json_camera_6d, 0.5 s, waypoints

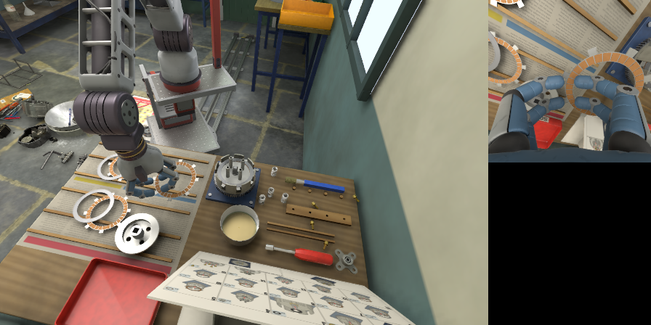R -224 64 609, 5 60 80, 94 -30 17, 13, tips 19 -14 130, 18 14 130, -18 15 131, -18 -16 131. Camera 626, 5 -63 -77
{"arm": {"position": [-0.224, 0.064, 0.609], "rotation": [-0.343, -0.742, 0.576, 0.938, -0.304, 0.166], "gripper": 0.013, "thumb": [0.019, -0.014, 0.130], "index": [0.018, 0.014, 0.130], "middle": [-0.018, 0.015, 0.131], "ring": [-0.018, -0.016, 0.131]}}

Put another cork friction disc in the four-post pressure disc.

{"arm": {"position": [-0.102, 0.028, 0.633], "rotation": [-0.516, -0.650, 0.557, 0.852, -0.459, 0.253], "gripper": 0.000, "thumb": [0.019, -0.013, 0.129], "index": [0.018, 0.011, 0.128], "middle": [-0.018, 0.010, 0.128], "ring": [-0.018, -0.010, 0.128]}}
